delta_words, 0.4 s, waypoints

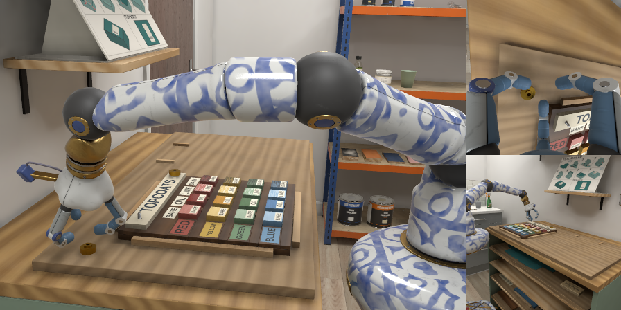R -253 369 768, -22 90 37, 46 -24 85, 41, tips 0 -29 132, 25 14 133, -25 14 133. Base. Camera 418, 1 28 96, 100 -3 0

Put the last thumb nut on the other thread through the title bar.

R right 9 down 7 near 11 tipnear 20 ccw 1 tipright 13 open 1t500500500i500500500m500500500 B500500500
